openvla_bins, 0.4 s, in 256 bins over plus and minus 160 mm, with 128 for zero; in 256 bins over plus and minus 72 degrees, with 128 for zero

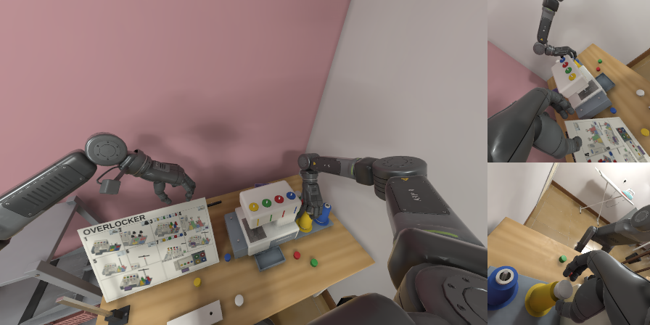R 299 211 724, 1 77 64, 8 64 -77, 41, tips 15 19 124, 24 75 126, 6 75 125, -10 40 64, -22 39 58. L -201 109 496, -2 77 63, -95 19 -26, 39, tips 15 -20 125, 23 -75 126, 6 -74 125, -10 -40 66, -22 -39 60. Base. Camera 781, 0 -77 -64

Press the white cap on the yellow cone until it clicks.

130 125 110 128 128 128 107 128 128 128 128 128 128 128 128 128 128 128 129 128 128 129 128 128 128 128 128 128 105 128 128 128 128 128 128 128 128 128 128 128 128 128 128 128 128 128 128
